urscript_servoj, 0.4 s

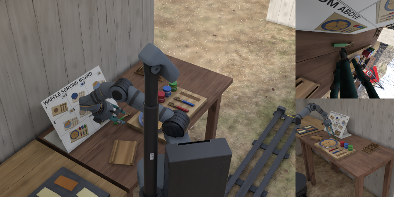R joints -1 -55 60 74 -68 84 -42, 593 217 60, 40 -57 -72, 91 23 33, 48. Torso joints 740. Base. Camera -1082 363 1468, 78 -14 -61, -17 -98 0
servoj([-0.0180, -0.9604, 1.0521, 1.2857, -1.1832, 1.4715, -0.7249])
rq_move(159)
set_torso([0.740])
set_base([0.000, 0.000, 0.0000])

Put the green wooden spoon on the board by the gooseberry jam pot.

servoj([-0.0143, -0.9709, 1.0687, 1.2824, -1.2090, 1.4384, -0.7071])
